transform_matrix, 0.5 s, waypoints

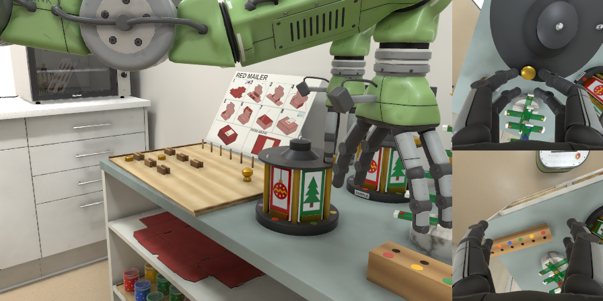R 484 -332 175, 0 0 -100, 0 100 0, 126, tips 18 -74 147, 18 74 147, -18 74 147, -18 -74 147. L 593 -87 156, 0 0 -100, 64 77 0, 32, tips 19 25 146, 18 -23 146, -18 -19 146, -18 19 146. Base. Camera 135 -702 353, 33 91 -25, 94 -34 1
right matrix: -1.000 0.000 -0.002 0.484 0.000 1.000 0.001 -0.332 0.002 0.001 -1.000 0.175; gripper: 0.126; thumb: 0.018 -0.074 0.147; index: 0.018 0.074 0.147; middle: -0.018 0.074 0.147; ring: -0.018 -0.074 0.147
left matrix: -0.772 0.636 -0.004 0.593 0.636 0.772 0.004 -0.087 0.006 0.001 -1.000 0.156; gripper: 0.032; thumb: 0.019 0.025 0.146; index: 0.018 -0.023 0.146; middle: -0.018 -0.019 0.146; ring: -0.018 0.019 0.146
base: 0.000 0.000 0.000

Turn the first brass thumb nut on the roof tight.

right matrix: -1.000 0.000 -0.001 0.484 0.000 1.000 -0.001 -0.332 0.001 -0.001 -1.000 0.175
left matrix: -0.772 0.636 -0.005 0.593 0.636 0.772 0.005 -0.087 0.006 0.001 -1.000 0.158; gripper: 0.025; thumb: 0.019 0.018 0.147; index: 0.018 -0.019 0.147; middle: -0.018 -0.019 0.147
